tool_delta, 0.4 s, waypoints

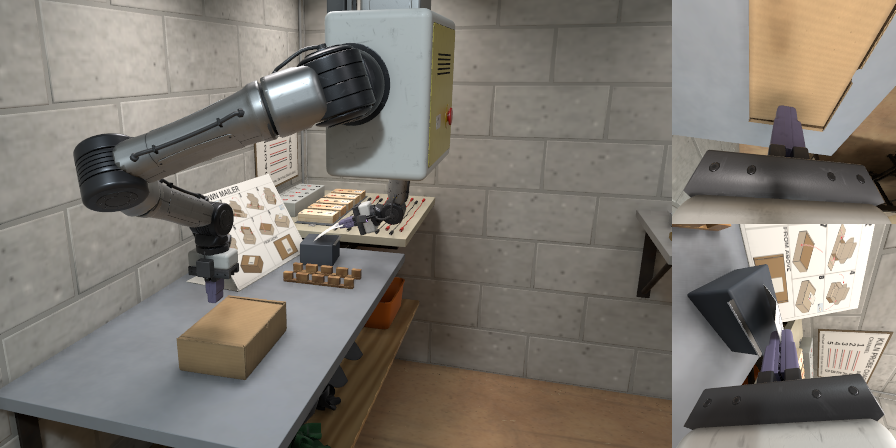R 23 505 1821, -91 31 26, -30 -95 8, 0. L -266 487 1176, -1 100 0, 96 0 -27, 0. Base. Camera 639, 0 27 96, 100 1 0

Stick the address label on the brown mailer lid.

R567539490500501500499 L500500499 B500500500
